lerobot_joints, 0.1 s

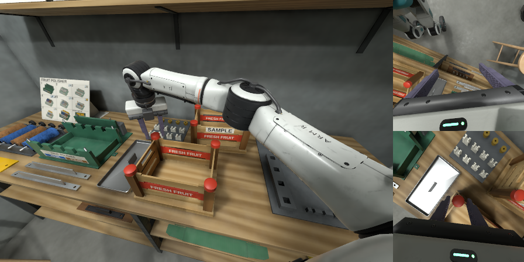R joints 96 -1 -87 46 -97 89 49, 626 -11 178, 21 -2 -98, -3 -100 1, 52. L joints 149 68 -126 104 114 -104 33, 381 380 297, 0 0 -100, 0 100 0, 128. Torso joints 342. Base. Camera 152 -29 525, 75 -27 -60, -34 -94 0
{"right_j1.pos": 95.8, "right_j2.pos": -1.2, "right_j3.pos": -86.9, "right_j4.pos": 46.4, "right_j5.pos": -97.3, "right_j6.pos": 88.7, "right_j7.pos": 49.1, "right_grip.pos": 41, "left_j1.pos": 148.6, "left_j2.pos": 67.7, "left_j3.pos": -125.6, "left_j4.pos": 104.2, "left_j5.pos": 114.2, "left_j6.pos": -104.4, "left_j7.pos": 32.9, "left_grip.pos": 100, "t1.pos": 342.0, "forward.pos": 0.0, "left.pos": 0.0, "turn_left.pos": 0.0}

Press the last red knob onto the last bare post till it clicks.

{"right_j1.pos": 98.2, "right_j2.pos": -1.1, "right_j3.pos": -85.9, "right_j4.pos": 46.0, "right_j5.pos": -96.2, "right_j6.pos": 91.0, "right_j7.pos": 48.4, "right_grip.pos": 47, "left_j1.pos": 148.6, "left_j2.pos": 67.7, "left_j3.pos": -125.6, "left_j4.pos": 104.2, "left_j5.pos": 114.2, "left_j6.pos": -104.4, "left_j7.pos": 32.9, "left_grip.pos": 100, "t1.pos": 342.1, "forward.pos": 0.0, "left.pos": -0.1, "turn_left.pos": 0.0}
